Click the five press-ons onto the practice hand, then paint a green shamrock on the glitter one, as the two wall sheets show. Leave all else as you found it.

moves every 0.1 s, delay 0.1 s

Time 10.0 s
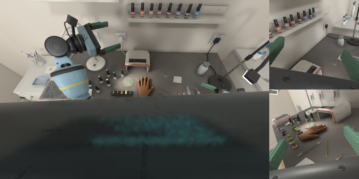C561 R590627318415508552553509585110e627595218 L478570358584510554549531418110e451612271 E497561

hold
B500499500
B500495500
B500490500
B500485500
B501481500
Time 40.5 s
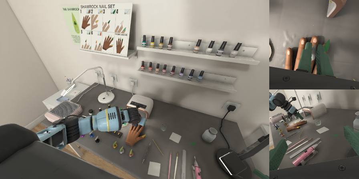C538 R615635274440508580580509559110e612603168 L510665361521589540590498456010e428602310 E519538

L509510515
L509510516499500499500
L507508512
L504507507500500499500
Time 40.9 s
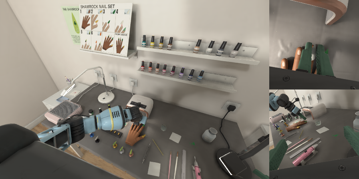C538 R614635274440508580580509559110e612603168 L513668366523589539590496457010e433602311 E519538

L501506502
L499505500
L500503500
L500502500
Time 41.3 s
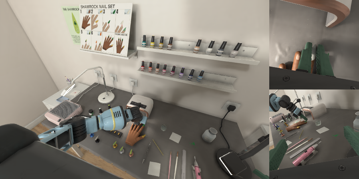C538 R615635274440508580580509559110e612603168 L514671367523589539590496456010e435603311 E519538

hold
hold
L500500500
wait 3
L500500500500500500507
hold
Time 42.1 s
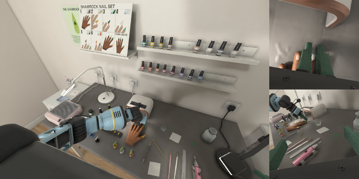C538 R614635274440508580580509559110e612603168 L514671367523589539590496456010e435603311 E519538

hold
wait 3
L499497500
L496490499500500500505
L488482498
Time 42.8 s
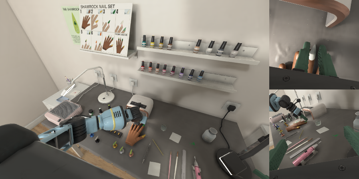C538 R614635274440508580580509559110e612603168 L514670367523589539590496456017e435603311 E519538

L475478495
L462481492500500501500
L453490490500499501500
L449497490
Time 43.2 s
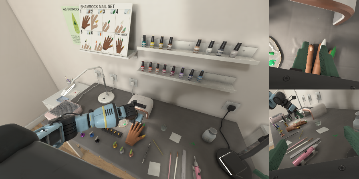C538 R615635274440508580580509559110e612603168 L504662365523589540590497457022e423600311 E519538

L447500490500499501500
L448500490500500501503
L448501489500500501500
L448500490500499501494
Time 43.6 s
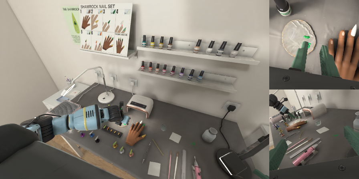C538 R615635274440508580580509559110e612603168 L481661361521589540591498458025e402595305 E519538

L447500490
L448501490
L451503490500499501500
L459503491
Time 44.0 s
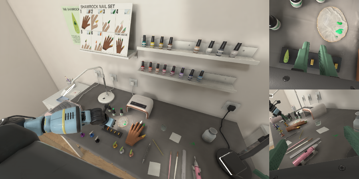C538 R615635274440508580580509559110e612603168 L459661356520589541591499458019e385586297 E519538

L471503494
L482503497
L492502499
L497501500500500501500
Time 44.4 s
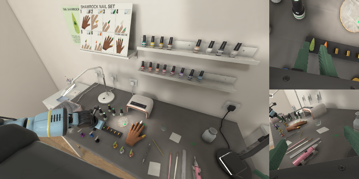C538 R615635274440508580580509559110e612603168 L445662354519589541591499459019e377580292 E519538

L500500500
hold
L504499500500500500504
L515498502
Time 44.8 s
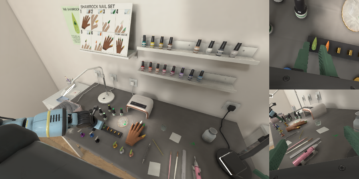C538 R614635274440508580580509559110e612603168 L445662353518589541591500459019e377580292 E519538

L528496504500501500497
L542495507
L550496508500501500500
L554498508500502500500
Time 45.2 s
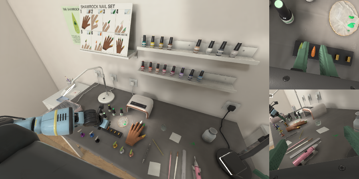C538 R615635274440508580580509559110e612603168 L456661355519589541591500458020e383585296 E519538

L555499508
L555499508501502500500
L555500508501502500500
L555501508500502500500
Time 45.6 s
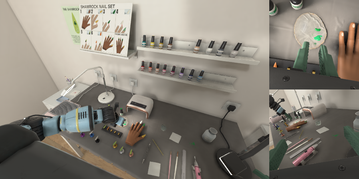C538 R614635274440508580580509559110e612603168 L482660359520589541589500455020e405596306 E519538

L554503508500502500500
L550506508
L542508506
L530506504501501499500
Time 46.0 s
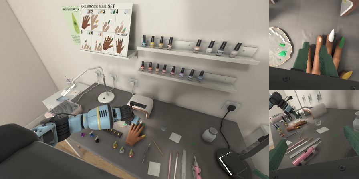C538 R614635274440508580580509559110e612603168 L502662362521589540589500454020e421600310 E519538

L518504503
L507502501
hold
hold
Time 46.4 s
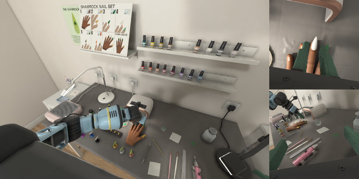C538 R614635274440508580580509559110e612603168 L512664363522589540588500453020e430601311 E519538

hold
L502506504500500500503
L505511508
L506513508500500500495
